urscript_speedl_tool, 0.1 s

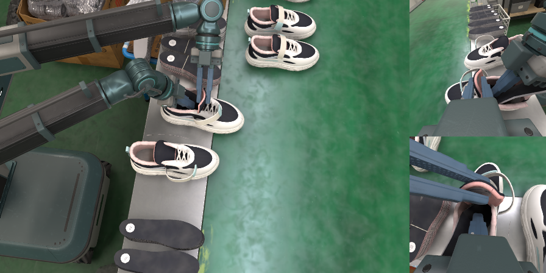R -46 1026 479, 46 88 9, -11 15 -98, 0. L -6 965 469, -7 63 -78, -99 5 13, 14. Camera 1087, 0 94 35, 100 0 0

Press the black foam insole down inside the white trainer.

speedl(in_tool([0.000, -0.001, 0.000, 0.00, 0.00, 0.00]), a=5) # right
rq_move(253) # right
speedl(in_tool([0.000, 0.000, 0.000, 0.00, 0.00, 0.00]), a=5) # left
rq_move(224) # left
